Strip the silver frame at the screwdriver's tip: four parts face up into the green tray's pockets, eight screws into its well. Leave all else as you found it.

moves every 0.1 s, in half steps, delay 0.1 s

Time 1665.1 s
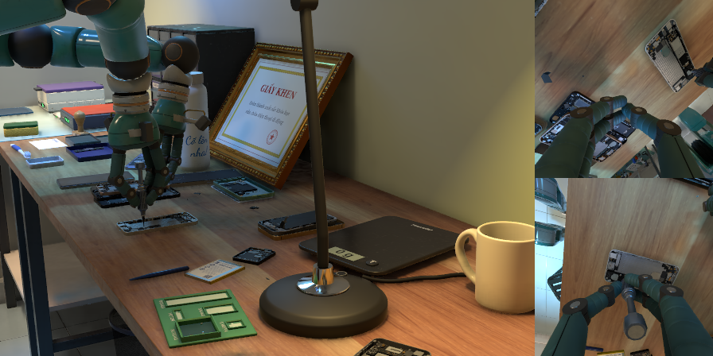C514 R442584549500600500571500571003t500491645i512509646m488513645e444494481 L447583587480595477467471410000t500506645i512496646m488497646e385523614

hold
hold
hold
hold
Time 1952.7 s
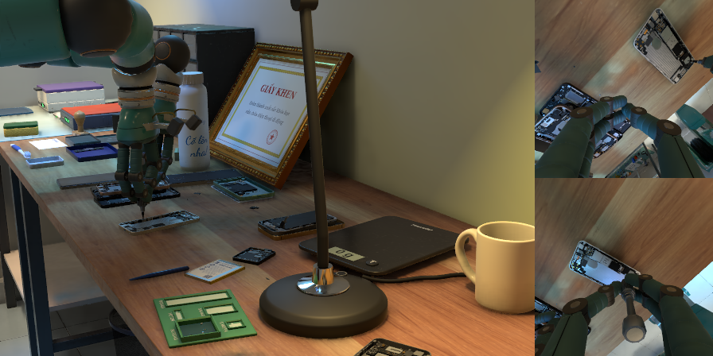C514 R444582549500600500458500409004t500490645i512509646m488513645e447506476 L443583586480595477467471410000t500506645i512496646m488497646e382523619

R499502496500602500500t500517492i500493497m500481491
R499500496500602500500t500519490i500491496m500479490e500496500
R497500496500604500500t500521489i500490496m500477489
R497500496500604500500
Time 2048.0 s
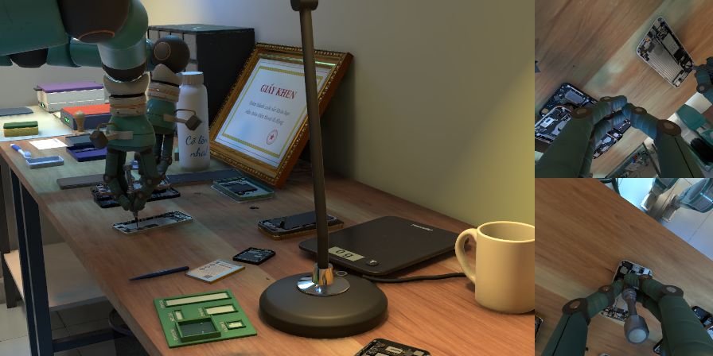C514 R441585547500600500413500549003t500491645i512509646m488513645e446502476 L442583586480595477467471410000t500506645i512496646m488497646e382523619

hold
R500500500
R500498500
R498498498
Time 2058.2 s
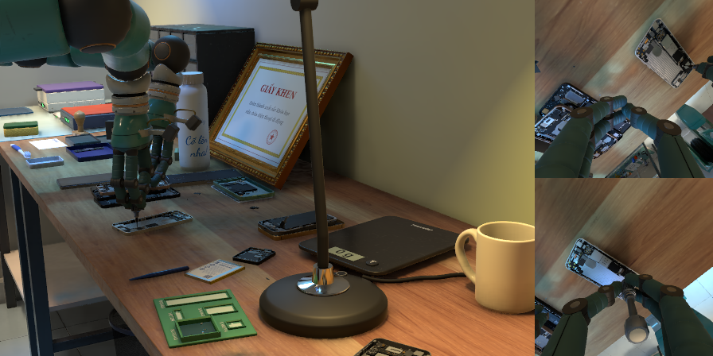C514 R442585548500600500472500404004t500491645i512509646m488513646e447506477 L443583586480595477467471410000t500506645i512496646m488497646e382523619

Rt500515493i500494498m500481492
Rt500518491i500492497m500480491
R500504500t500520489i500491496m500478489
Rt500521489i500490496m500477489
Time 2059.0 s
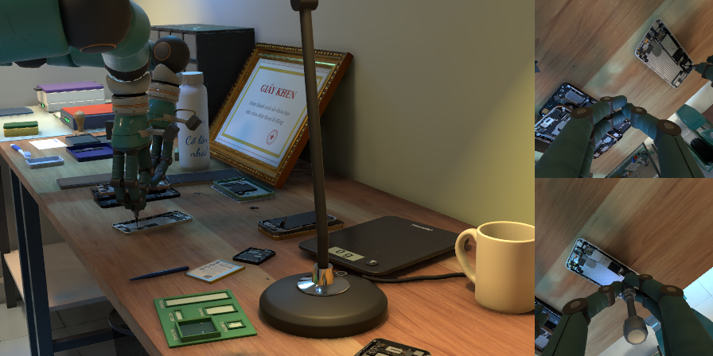C514 R442585549500600500472500404003t500491645i512509646m488513645e447506477 L442583586480595477467471410000t500506645i512496646m488497646e382523619

hold
hold
hold
hold
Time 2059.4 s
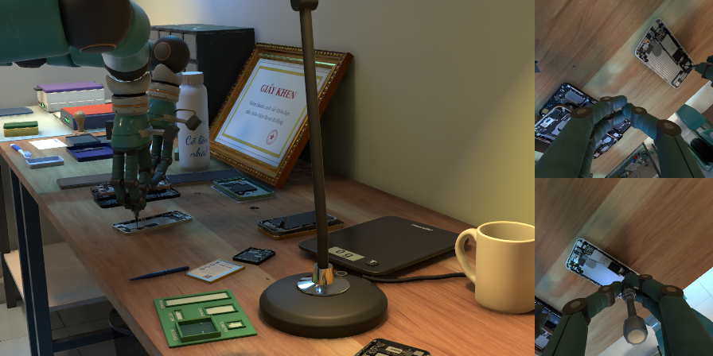C514 R442585549500600500472500404003t500491645i512509646m488513645e447506477 L442583586480595477467471410000t500506645i512496646m488497646e382523619

hold
hold
hold
R500502500
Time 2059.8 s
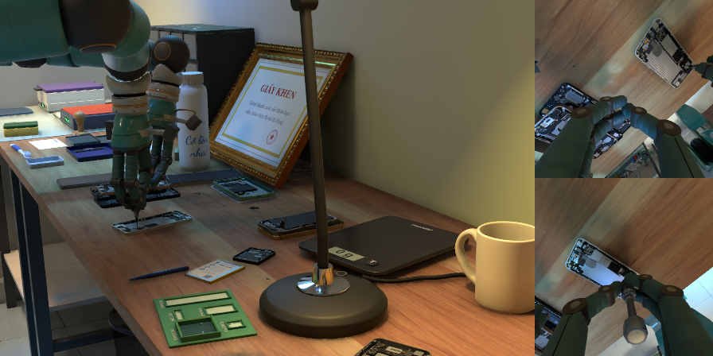C514 R442585549500600500472500404003t500491645i512509646m488513645e447506477 L442583586480595477467471410000t500506645i512496646m488497646e382523619

R500500500
R500498500
R500496500t500518490i500492497m500479490
R500492500t500514493i500496498m500482492
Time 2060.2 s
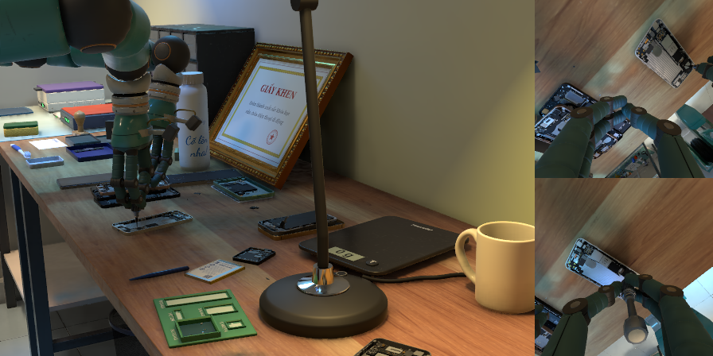C514 R442585548500600500472500404003t500491645i512509646m488513645e447506477 L443583586480595477467471410000t500506645i512496646m488497646e382523619

R500488500e498488502
R498486500500506500500i500495498e498488502
R500492498500540500500e498490502
R499496496500580500500e498490502
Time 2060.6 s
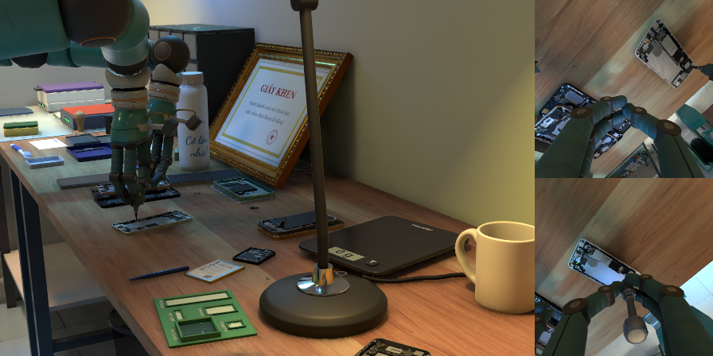C514 R442582548500600500461500408004t500491645i512509646m488513645e447503477 L443583586480595477467471410000t500506645i512496646m488497646e382523619

R499498496500598500500
R499500496500602500500t500517492i500493498m500481492
R500500498500604500500t500519490i500491496m500479490e500496498
R500500498500602500500t500521489i500490496m500477489
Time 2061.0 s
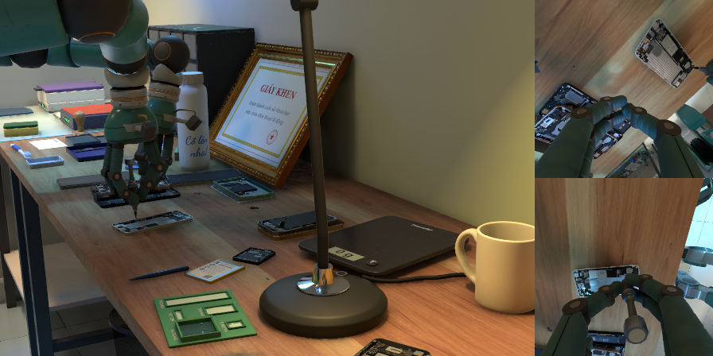C514 R441582548500600500413500450004t500491645i512509646m488513646e446502476 L443583586480595477467471410000t500506645i512496646m488497646e382523619

R498500498500602500500e498488500
R497500496500602500500
R496500499500604500500
R496502499500604500500e498492502
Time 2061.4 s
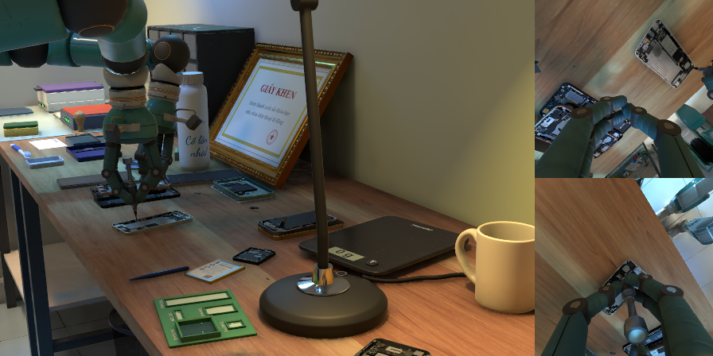C514 R441582547500600499406500533003t500491645i512509646m488513646e446501476 L443583586480595477467471410000t500506645i512496646m488497646e382523619

R496500501502602500500
R498498500502602500500
R498500500500604500500e498492502
R496500503500604500500
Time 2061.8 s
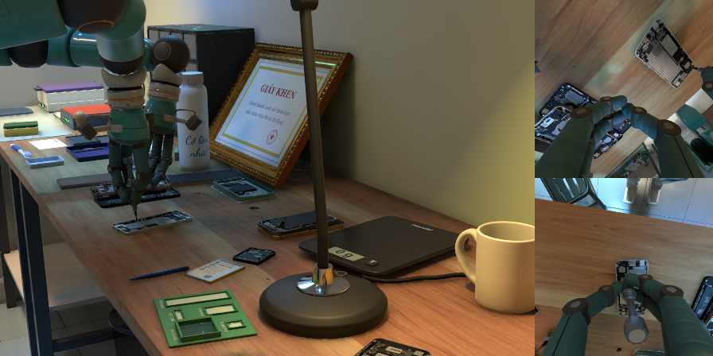C514 R440582547500600500454500589003t500491645i512509646m488513646e446499477 L443583586480595477467471410000t500506645i512496646m488497646e382523619

R497500505500602500500
R498500502500596500500e497488507
R500500502502562500500
hold
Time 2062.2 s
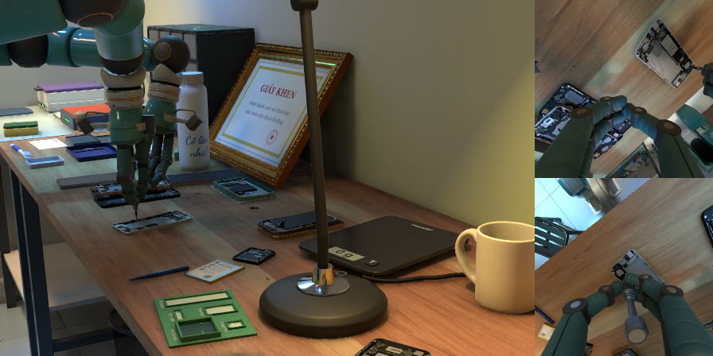C514 R440582548500600499513501599003t500491645i512509646m488513646e445498478 L443583586480595477467471410000t500506645i512496646m488497646e382523619

Rt500518491i500492497m500479490
Rt500514493i500495498m500482492
hold
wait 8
R498500500500544500500
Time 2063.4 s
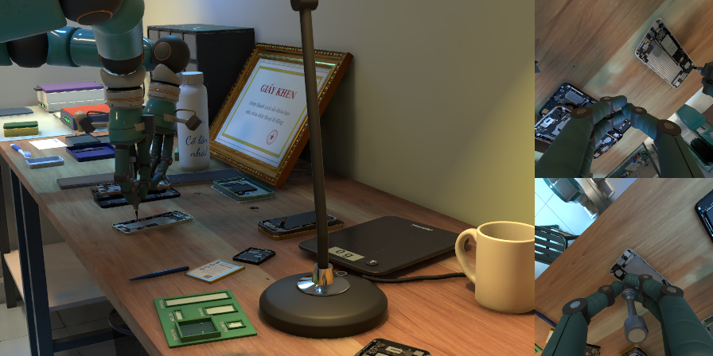C514 R440582548500600500517500599004t500491645i512509646m488513646e445497478 L443583586480595477467471410000t500506645i512496646m488497646e382523619

R498500502500588500500
R499498504500604500500t500515493i500494498m500481492e497490509
R501498504500606500500t500517491i500492497m500480491
R503500504502606500500t500520490i500490496m500478490e499490506
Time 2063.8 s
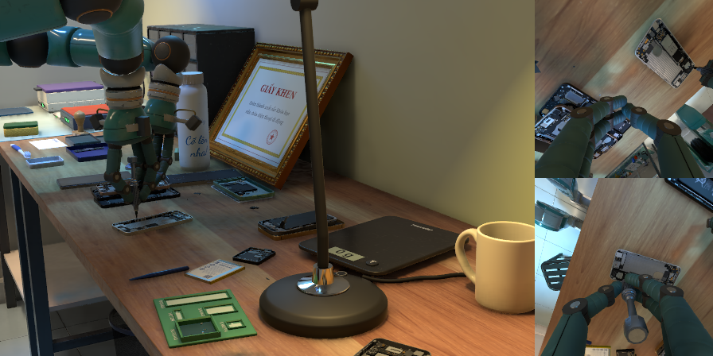C514 R440582548500600500570500572004t500491645i512509646m488513646e445496479 L443583586480595477467471410000t500506645i512496646m488497646e382523619

R503500504502606500500t500521489m500477489
R503500504500606500500e493488507
R502500502500606502500
R504498501502606500500
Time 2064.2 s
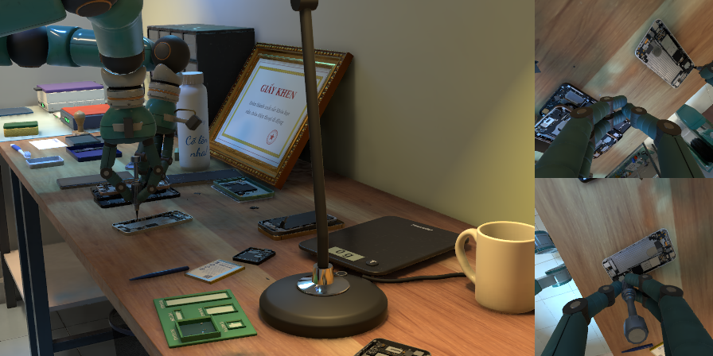C514 R440582549500600499600500502003t500491645i512509646m488513646e444494481 L442583586480595477467471410000t500506645i512496646m488497646e382523619

R504498501502606500500e495486507
R502500500500606500500
R502500500500598500500
R502506500500562500500
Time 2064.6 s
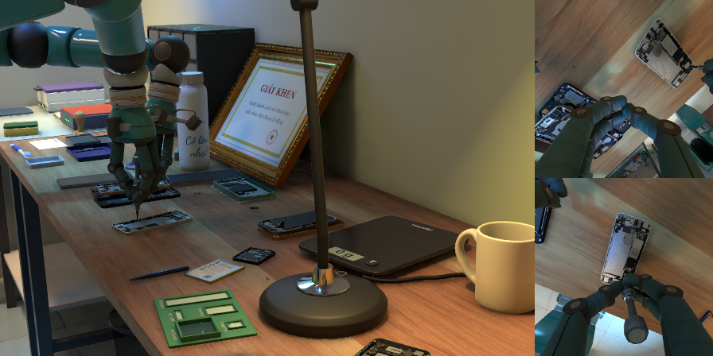C514 R441582549500600500579500438003t500491645i512509646m488513646e443492482 L443583586480595477467471410000t500506645i512496646m488497646e382523619

R500512500
R500512500500504500500t500518491i500492497m500479490
R500510500t500514493i500495498m500482492
R500506500
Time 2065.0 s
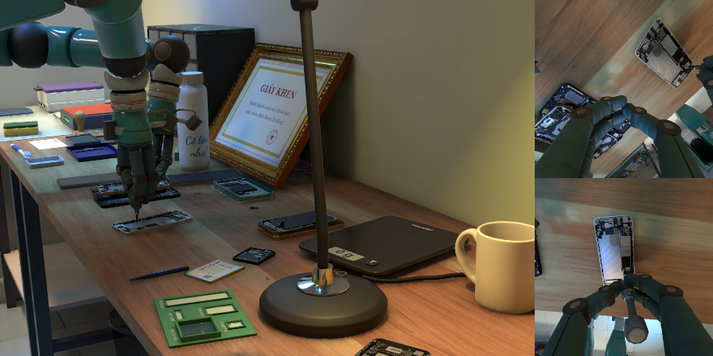C514 R441584549500600500559500419003t500491645i512509646m488513646e443492482 L443583586480595477467471410000t500506645i512496646m488497646e382523619

R500504500
R500504500
hold
Rt500515493i500494498m500481492
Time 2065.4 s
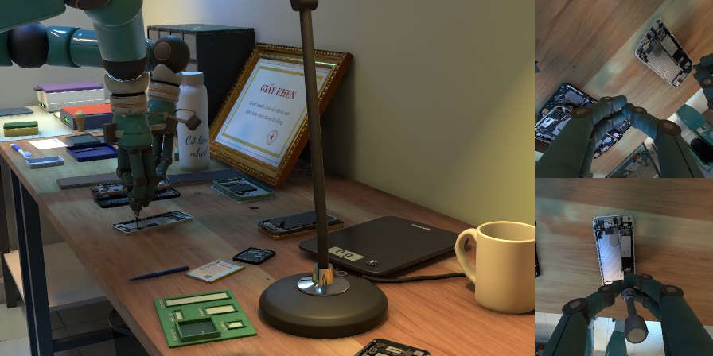C514 R441585549500600500559500419004t500491645i512509646m488513646e444493482 L442583586480595477467471410000t500506645i512496646m488497646e382523619

Rt500517491i500492496m500480490
Rt500520490i500490496m500478490
Rt500520489i500490495m500477489
Ri500490496
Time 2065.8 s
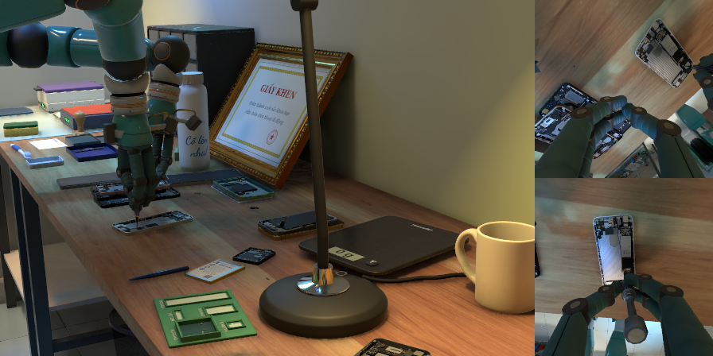C514 R441585549500600500559500419003t500491645i512509646m488513645e444493482 L442583586480595477467471410000t500506645i512496646m488497646e382523619

hold
hold
hold
hold
hold
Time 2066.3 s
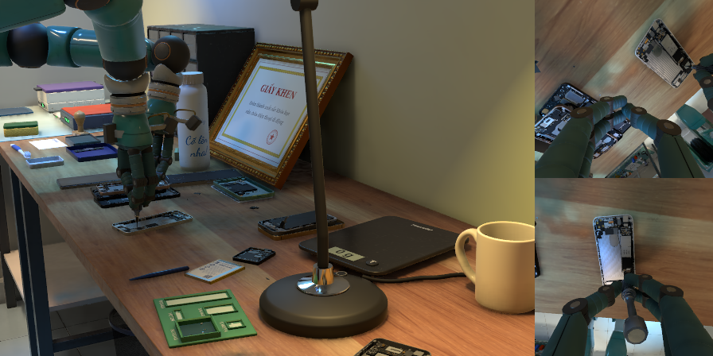C514 R441585549500600500559500419003t500491645i512509646m488513645e444493482 L442583586480595477467471410000t500506645i512496646m488497646e382523619

hold
hold
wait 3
R500498498
hold
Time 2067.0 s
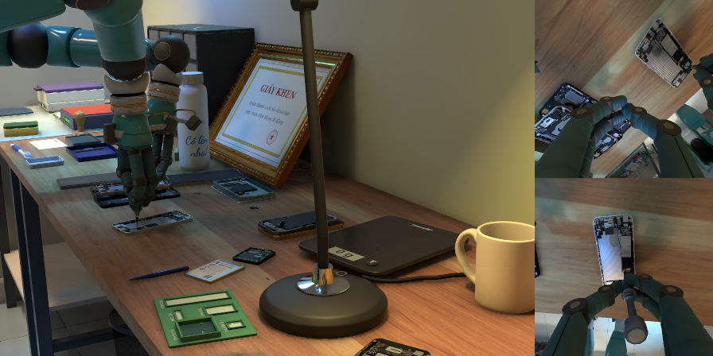C514 R441585549500600500559500419003t500491645i512509646m488513645e444493482 L442583586480595477467471410000t500506645i512496646m488497646e382523619

Rt500518491i500492497m500479490
R500500500t500514493i500495498m500482492
R500502500e498496502
R500504498e499498504
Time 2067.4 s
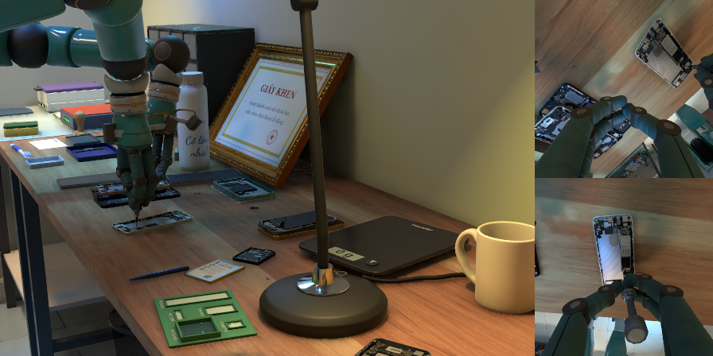C514 R441585549500600500559500419004t500490645i512509646m488513645e444492482 L443583586480595477467471410000t500506645i512496646m488497646e382523619

R500504498e498496502
Rt500515493i500494498
R500504500t500518491i500492497m500480491
Rt500520490i500491496m500478490
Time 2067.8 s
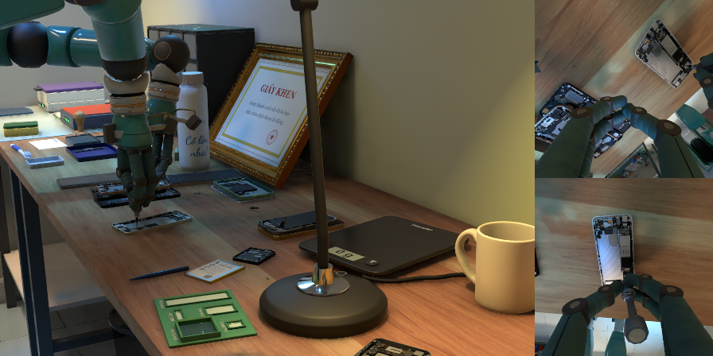C514 R441585549500600500559500419003t500490645i512509646m488513645e443492483 L442583586480595477467471410000t500506645i512496646m488497646e382523619

Rt500521489i500490495m500478489
hold
Ri500490496
hold
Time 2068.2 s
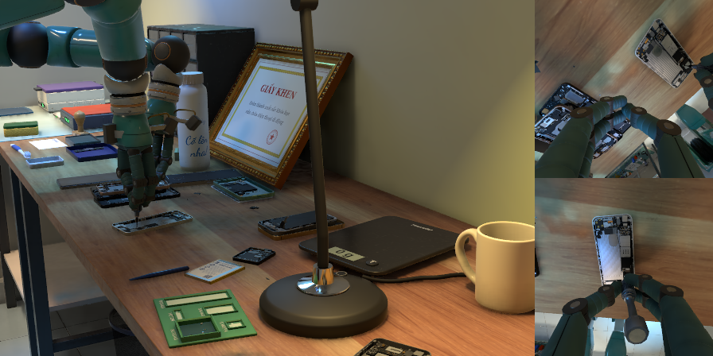C514 R441585549500600500559500419003t500491645i512509646m488513645e443492483 L442583586480595477467471410000t500506645i512496646m488497646e382523619

hold
hold
hold
hold
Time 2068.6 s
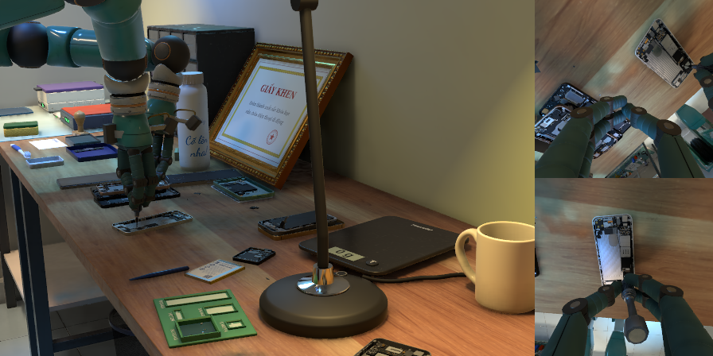C514 R441585549500600500559500419003t500491645i512509646m488513645e443492483 L442583586480595477467471410000t500506645i512496646m488497646e382523619

hold
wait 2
R500500500
R500498500
R500498500
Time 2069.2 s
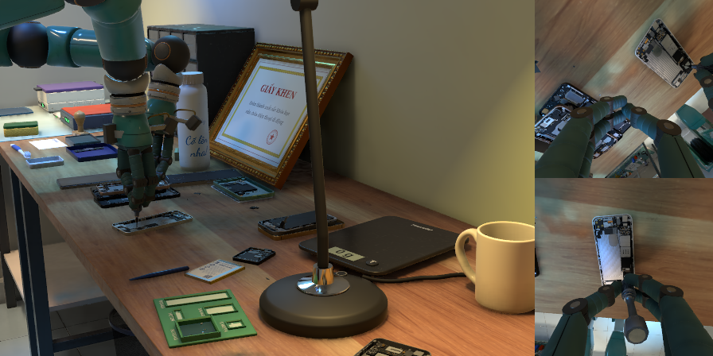C514 R441585549500600500559500419003t500491645i512509646m488513645e443492483 L442583586480595477467471410000t500506645i512496646m488497646e382523619

Rt500515493i500494498m500481492
R498500500t500514493i500495498m500482492
R500502500
R500504500
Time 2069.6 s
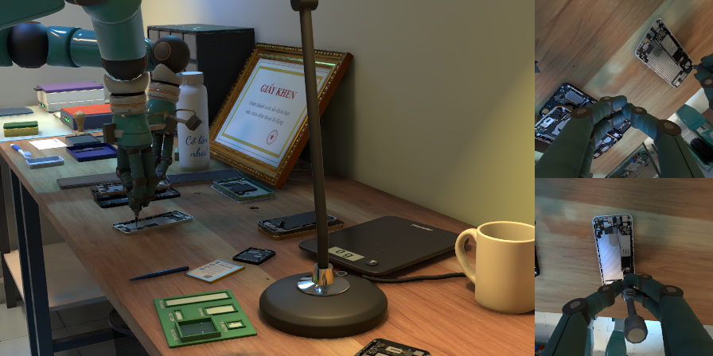C514 R441585549500600500559500419004t500490645i512509646m488513645e443492483 L443583586480595477467471410000t500506645i512496646m488497646e382523619

R500504500
hold
R500504500t500516492i500493497m500481491
Rt500519490i500491496m500479490
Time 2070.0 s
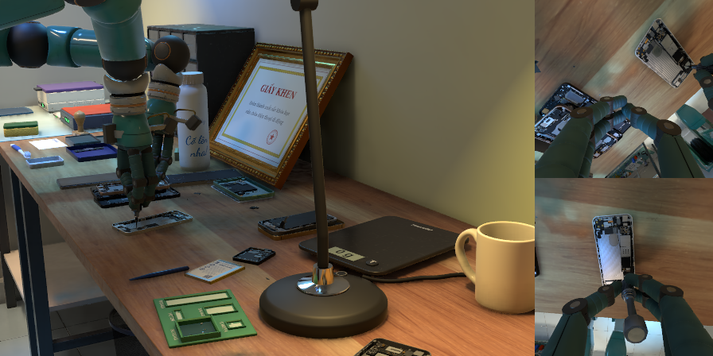C514 R441585549500600500559500419004t500490645i512509646m488513645e443492483 L442583586480595477467471410000t500506645i512496646m488497646e382523619

Rt500521489i500490495m500478489
hold
hold
Ri500490496
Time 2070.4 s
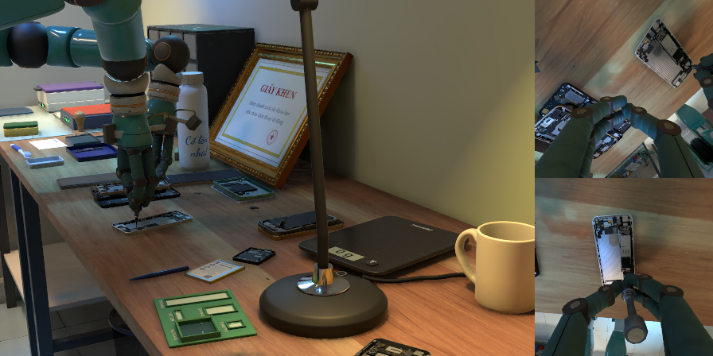C514 R441585549500600500559500419003t500491645i512509646m488513645e443492483 L442583586480595477467471410000t500506645i512496646m488497646e382523619

hold
hold
hold
hold
